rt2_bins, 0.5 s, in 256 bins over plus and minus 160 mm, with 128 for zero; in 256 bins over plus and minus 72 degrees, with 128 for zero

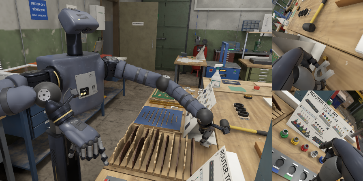R 426 -290 271, 0 0 -100, 96 30 0, 72, tips 15 -12 123, 15 106 124, 6 43 74, -10 40 66, -21 39 60. L 631 334 73, -19 5 -98, -16 -99 -2, 20, tips 15 -22 124, 15 -70 126, 6 -44 67, -9 -40 59, -21 -40 53. Base. Camera 801 -615 653, -51 79 -32, 84 55 2

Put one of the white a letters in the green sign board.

0 128 128 128 128 128 128 65 128 128 128 128 128 128 128 128 128 128 128 128 128 128 128 81 118 195 128 128 66 240 128 128 128 128 128 128 128 127 126 127 126 126 128 127 127 128 128 128
